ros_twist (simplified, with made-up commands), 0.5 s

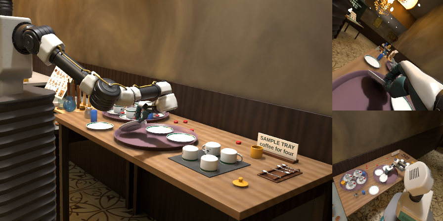R 427 -377 895, 17 47 -86, 30 81 50, 0, tips 14 42 123, 21 53 125, 6 52 125, -10 43 56, -22 42 50. Base. Camera -956 -1320 1320, 85 49 -22, 51 -86 5

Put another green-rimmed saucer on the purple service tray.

twist: {linear: {x: -0.016, y: -0.044, z: -0.096}, angular: {x: 0.00, y: 0.00, z: 0.00}}
gripper: {position: 0.000}
thumb: {thumb_x: -0.001, thumb_y: 0.001, thumb_z: 0.002}
index: {index_x: 0.000, index_y: 0.000, index_z: 0.000}
middle: {middle_x: 0.000, middle_y: 0.000, middle_z: 0.000}
ring: {ring_x: 0.000, ring_y: 0.000, ring_z: 0.000}
little: {little_x: 0.000, little_y: 0.000, little_z: 0.000}
cmd_vel: {linear: {x: 0.000, y: 0.000}, angular: {z: 0.000}}
